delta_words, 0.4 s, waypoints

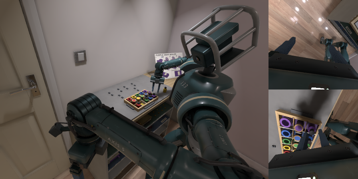R 224 552 939, -3 99 -13, 97 -1 -26, 34. L -95 404 228, 0 100 0, 28 0 96, 110. Base. Camera 650, 4 51 86, 100 -8 0

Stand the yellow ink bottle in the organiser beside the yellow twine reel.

R right 110 down 2 away 115 tipaway 7 tipright 2 L right 0 B500500500
